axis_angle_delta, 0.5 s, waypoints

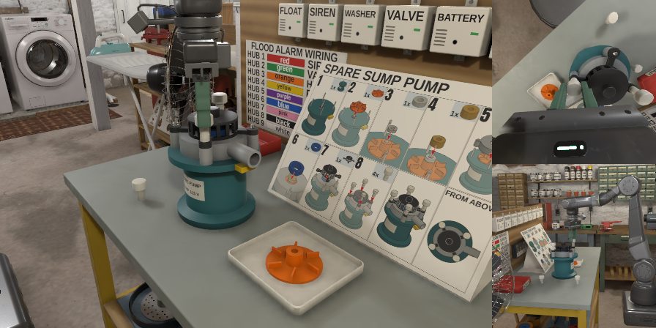R 473 -181 215, 0 0 -100, 51 86 0, 28. Base. Camera 156 -691 396, 57 72 -41, 78 -62 -1

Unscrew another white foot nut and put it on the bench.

position: 0.0 0.0 -0.1; rotation: 0.00 0.00 -1.00 14.6; gripper: 4.3
base: 0.0 0.0 0.0
